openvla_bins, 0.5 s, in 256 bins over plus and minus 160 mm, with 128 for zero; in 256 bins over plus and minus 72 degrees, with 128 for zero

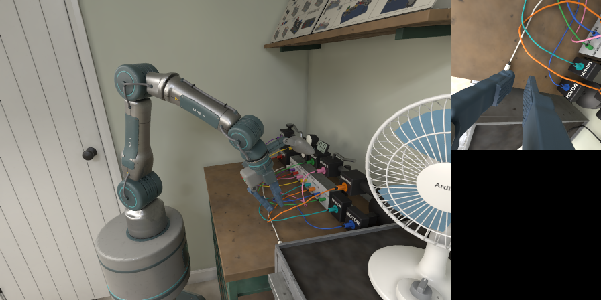R 158 158 738, 42 82 39, 87 -49 9, 19. Base. Camera 568, -7 -93 -35

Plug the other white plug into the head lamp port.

135 200 146 131 148 134 55 128 128 128
